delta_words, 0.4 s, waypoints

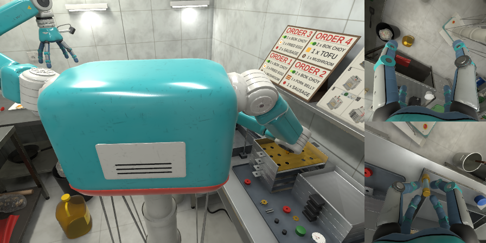R 187 642 813, -1 100 1, 13 -1 99, 31, tips 0 -22 123, 22 0 123, 0 22 123, -22 0 123. L -520 210 860, 0 100 0, 100 0 2, 126, tips 0 73 123, 73 0 123, 0 -73 123, -73 0 123. Base. Camera 746, -1 52 86, 100 2 0

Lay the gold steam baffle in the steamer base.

R left 60 up 111 near 62 tipaway 0 close 1t500500500i501500500m500500500r499500500 L right 0 B500500500
